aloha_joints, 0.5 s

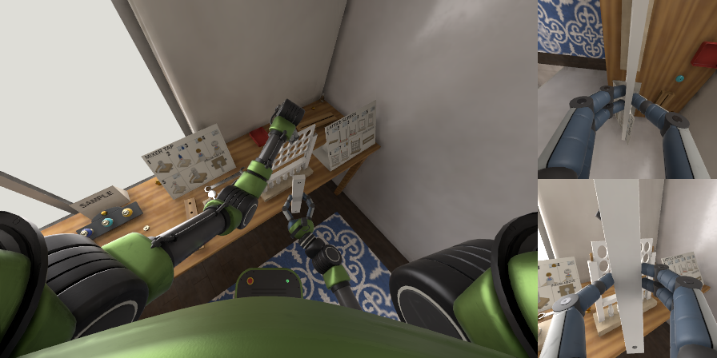R joints -17 -40 116 115 -28 -34, 405 -110 373, 100 5 4, 4 -100 9, 32, tips 0 -25 145, 12 24 146, -12 24 146. L joints -29 37 73 -25 -77 -112, 689 -99 394, 14 -30 -94, 84 54 -5, 2, tips 0 11 145, 12 -8 146, -12 -8 146. Torso joints 832. Base. Head 0 60. Camera 100 -1 1049, 50 0 -87, 0 -100 0
[-0.511, 0.651, 1.271, -0.441, -1.348, -1.960, 0.02, 0.000, 0.011, 0.145, 0.012, -0.008, 0.146, -0.012, -0.008, 0.146, -0.302, -0.707, 2.027, 2.003, -0.486, -0.589, 0.25, 0.000, -0.025, 0.145, 0.012, 0.024, 0.146, -0.012, 0.024, 0.146, 0.832, 0.000, 0.000, 0.000, 0.002, 1.048]

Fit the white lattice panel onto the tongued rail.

[-0.510, 0.614, 1.160, -0.462, -1.213, -1.892, 0.00, 0.000, -0.005, 0.137, 0.012, 0.008, 0.138, -0.012, 0.006, 0.140, -0.302, -0.707, 2.027, 2.004, -0.486, -0.591, 0.13, 0.000, 0.001, 0.134, 0.012, 0.002, 0.138, -0.012, 0.004, 0.139, 0.832, 0.000, 0.000, 0.000, 0.002, 1.048]
